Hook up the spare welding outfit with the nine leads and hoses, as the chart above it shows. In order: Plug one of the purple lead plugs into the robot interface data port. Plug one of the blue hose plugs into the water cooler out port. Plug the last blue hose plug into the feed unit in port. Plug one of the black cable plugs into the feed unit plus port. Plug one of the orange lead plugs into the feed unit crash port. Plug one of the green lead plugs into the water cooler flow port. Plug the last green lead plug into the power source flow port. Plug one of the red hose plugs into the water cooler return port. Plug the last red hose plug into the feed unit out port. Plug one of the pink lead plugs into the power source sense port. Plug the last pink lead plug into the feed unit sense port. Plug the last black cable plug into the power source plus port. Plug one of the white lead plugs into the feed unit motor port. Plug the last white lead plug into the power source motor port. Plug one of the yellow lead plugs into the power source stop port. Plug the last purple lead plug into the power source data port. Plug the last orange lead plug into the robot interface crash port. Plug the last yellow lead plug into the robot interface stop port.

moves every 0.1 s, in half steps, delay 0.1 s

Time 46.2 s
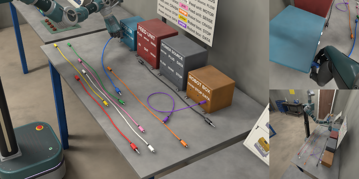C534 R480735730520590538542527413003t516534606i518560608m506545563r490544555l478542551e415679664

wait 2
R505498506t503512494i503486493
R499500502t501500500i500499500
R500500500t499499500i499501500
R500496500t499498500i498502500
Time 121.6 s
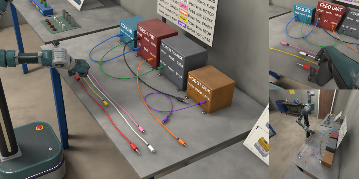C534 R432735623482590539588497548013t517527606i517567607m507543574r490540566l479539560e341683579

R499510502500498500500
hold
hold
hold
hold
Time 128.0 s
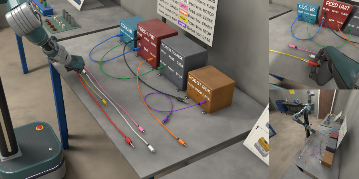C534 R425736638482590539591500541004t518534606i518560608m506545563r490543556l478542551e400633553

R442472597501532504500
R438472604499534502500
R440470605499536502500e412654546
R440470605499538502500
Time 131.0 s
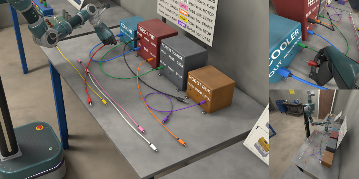C534 R471736708533589531550511414004t517534606i518560608m506545563r490543556l478542551e391698649

hold
R512498508499504504500e526488512
R528496517496506507500e542476528
R533494521496504507500e544474533
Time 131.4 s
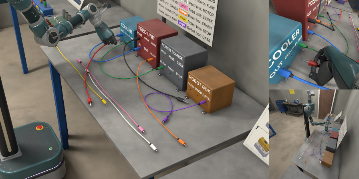C534 R473735709532590530548511413004t517534606i518560608m506545563r490543556l478542551e393698650

R524496516498504506500e535478523
R510496507
R501496503
hold
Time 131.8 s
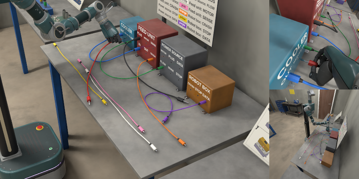C534 R477735712530591528546512412004t517534606i518560608m506545563r490543556l478542551e400693655

hold
R505500506498498499500
R512498510
R515498511e520486509
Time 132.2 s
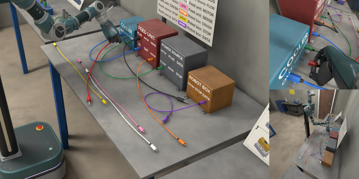C534 R478735712530592527547511412004t517534606i518560608m506545563r490543556l478542551e400693655

R514498509e522486505
Re514492502
R499498502
hold
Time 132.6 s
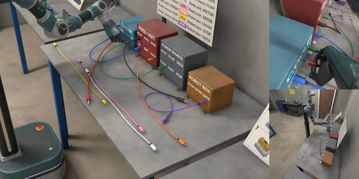C534 R481735714530592527547511412004t517534606i518560608m506545563r490543556l478542551e404691657

hold
R501498503
R505498506500502500500
R506496508501504498500
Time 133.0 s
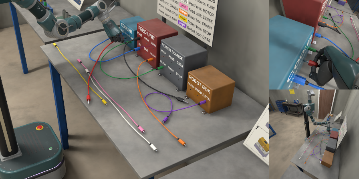C534 R481735714530592527546511412004t517534606i518560608m506545563r490543556l478542551e404690657

R507494511e516488509
R507496511e517486507
R509498511500500500500e513488511
R505500510e512490508
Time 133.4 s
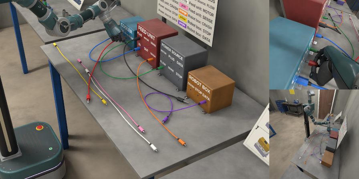C534 R483735715531591527545511411003t516534606i518560609m506545563r490543556l478542551e406689658

R506498508e515490505
R510496507502502501500
R512496510
R511494512
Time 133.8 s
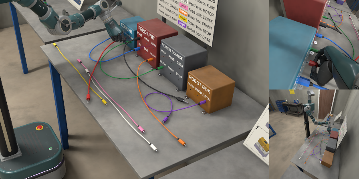C534 R484735715530592526543511411003t515534606i518560608m506545563r490543556l478542551e408687659

R513492512501500498500
R512492514
R514494517501500498500e516484509
R510496514
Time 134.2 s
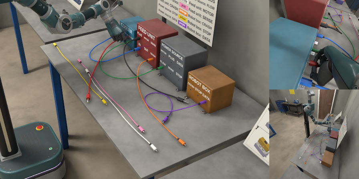C534 R485735716531592526543511410003t515535606i518560609m506545563r490543556l478542551e408686660

R507496511
R506496508
R508496509
R510496509
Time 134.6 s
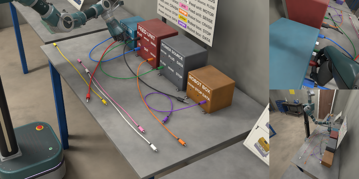C534 R486735717531592526543511410003t515535606i518560608m506545563r490543556l478542551e410685661

R512494510
hold
R511494512
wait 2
R505498506t503513493i503486492
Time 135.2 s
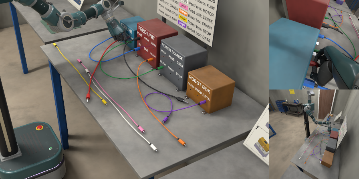C534 R486735717531592526542511410003t515535606i518560608m506545563r490543556l478542551e410684661

R497498501498500499500t501500500i500499500
R497498501t499499500i499501500
R497496501t499498500i498501500
R491476495t500498500i499501500
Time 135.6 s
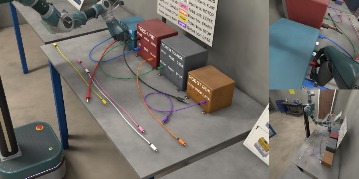C534 R486735717531592525542510410006t515533606i518563609m506545563r490543556l478542551e410685661

R485454483500502500500t500497500i499501500e485516487
R473454445500512500500t501495500i499506499m500499504r500499504l501498502e463532478
R464470407498522499500t501495500i499505499m500499506l500499502e452542460
R463488384496530499500t502497500i500503499r500498507l500499504e459542443
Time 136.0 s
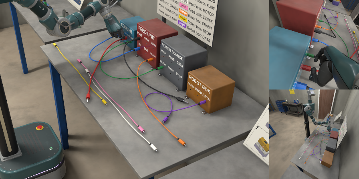C534 R482727709532592524537511408011t515529606i517566609m506544565r490542558l478541552e406689658

R465496378496534499500m500500506l500499503
R467500378496538499500m500500506r500500503l501497504e454532452
R467500378496540499500r500500502l501498503e449526461
R464500380496540499500r500500502l501499504e456522461
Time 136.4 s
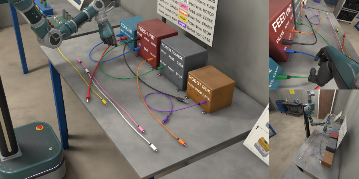C534 R475726683537592514513509401014t517527606i517567608m506544573r490541563l479539556e396697646

R464500380496542499500e452520472
R467500378494542498500r500500502e455516475
R465500378494542498500r500499501e463512472
R467500378496544499500e465510478
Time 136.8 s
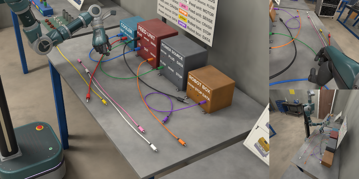C534 R468726657540591500484507401014t517527606i517567608m506544574r490541566l479539559e386701639

R467500378496544501500e464508495
R466498380494542500500e467506504
R464498380494542500500e474504502
R464500380496540501500e483502495
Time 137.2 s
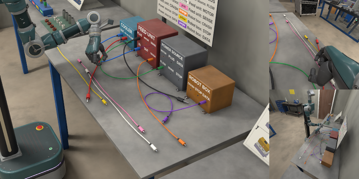C534 R460726628538591484451505413014t517527606i517567608m506544574r490540566l479539560e377704637

R467502378496538501500e491502489
R467506378496538501500
R468512383496536501500
R469524394496530501500
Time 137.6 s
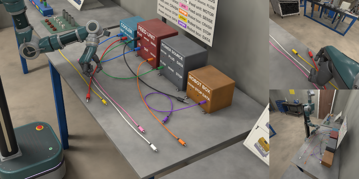C534 R453728601531591473429503429014t517527606i517567608m506544574r490540566l479539560e375704633

R472534409497524501500
R480538443497516501500
R491538476498508499500
R495524496
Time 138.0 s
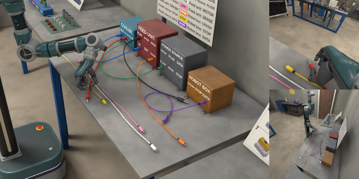C534 R449736588527591468421501439014t517527606i517567608m506544574r490540566l479539560e374704629

R497508501500502500500
hold
hold
Rt500497500i499502499
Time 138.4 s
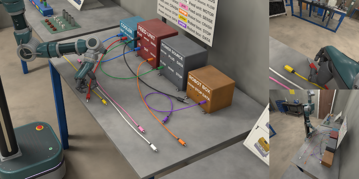C534 R449737588526591468421501439014t517527606i517567608m506544574r490540566l479539560e375704630

Rt500495500i499505499
Rt500495500i499505500
hold
R497500501
